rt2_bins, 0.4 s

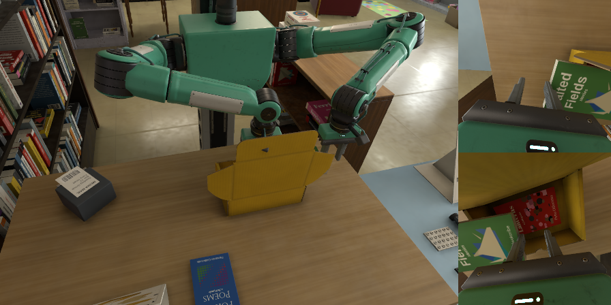R 520 -9 122, -1 -1 -100, -12 -99 1, 40. L 547 226 122, 0 2 -100, -12 -99 -2, 39. Base. Camera 1120 -268 750, -71 20 -67, 25 97 3

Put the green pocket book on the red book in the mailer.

0 141 63 125 128 126 148 157 124 66 125 128 129 148 158 128 128 128
